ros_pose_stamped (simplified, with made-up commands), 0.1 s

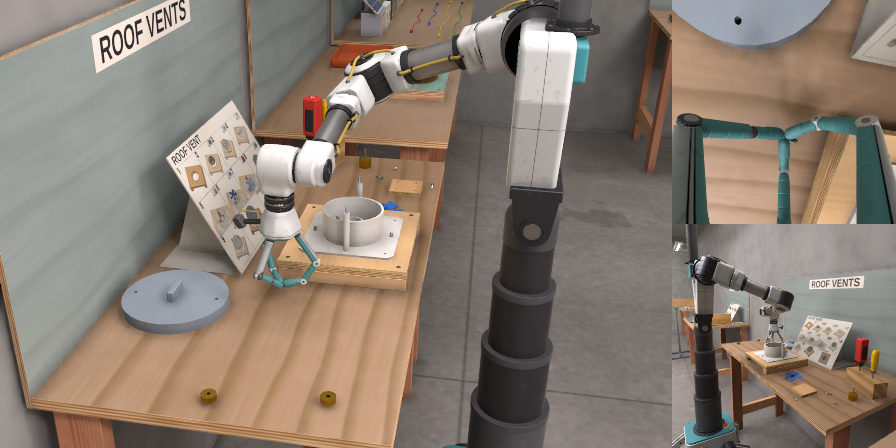R 488 30 6, 0 0 -100, -32 -95 0, 2, tips 0 -7 166, 7 4 166, -7 4 166. Base. Camera 67 1377 850, 20 -88 -43, -97 -22 0
pose: {position: {x: 0.4878, y: 0.0298, z: 0.0057}, orientation: {x: 0.987, y: -0.163, z: 0.002, w: 0.001}}
gripper: {position: 0.0021}
thumb: {thumb_x: 0.0000, thumb_y: -0.0069, thumb_z: 0.1663}
index: {index_x: 0.0067, index_y: 0.0039, index_z: 0.1659}
middle: {middle_x: -0.0066, middle_y: 0.0038, middle_z: 0.1661}
base: {forward: 0.0000, left: 0.0000, turn_left: 0.000}

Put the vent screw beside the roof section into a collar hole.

pose: {position: {x: 0.4863, y: 0.0194, z: 0.0253}, orientation: {x: 0.939, y: -0.344, z: 0.009, w: 0.012}}
gripper: {position: 0.0000}
thumb: {thumb_x: 0.0000, thumb_y: -0.0025, thumb_z: 0.1638}
index: {index_x: 0.0016, index_y: 0.0007, index_z: 0.1632}
middle: {middle_x: -0.0009, middle_y: 0.0005, middle_z: 0.1627}
base: {forward: 0.0001, left: 0.0001, turn_left: 0.000}
